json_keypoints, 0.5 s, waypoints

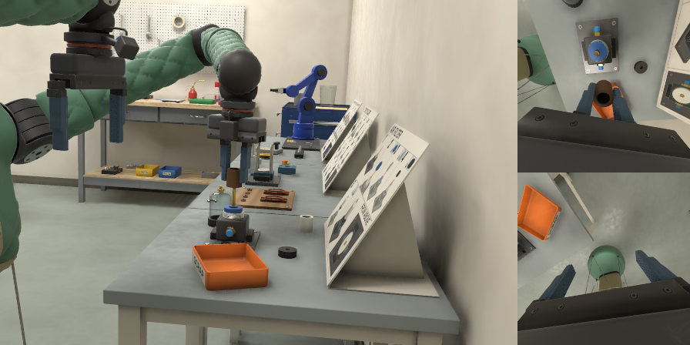R 542 -145 1060, 0 0 -100, -10 -100 0, 110. L 644 197 959, -1 0 -100, 99 -10 -1, 30. Camera 1039 -846 1166, -31 93 -17, 95 32 5
{"right": {"points": [541.3, -144.4, 1180.3, 548.0, -79.8, 1060.2, 535.0, -209.2, 1060.3]}, "left": {"points": [644.7, 196.4, 1079.4, 668.7, 194.3, 959.2, 618.6, 199.4, 959.6]}}

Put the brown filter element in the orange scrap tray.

{"right": {"points": [540.7, -146.0, 1180.3, 547.4, -81.4, 1060.3, 534.5, -210.7, 1060.3]}, "left": {"points": [686.8, 70.9, 1001.5, 696.7, 68.2, 881.5, 677.3, 74.1, 881.5]}}
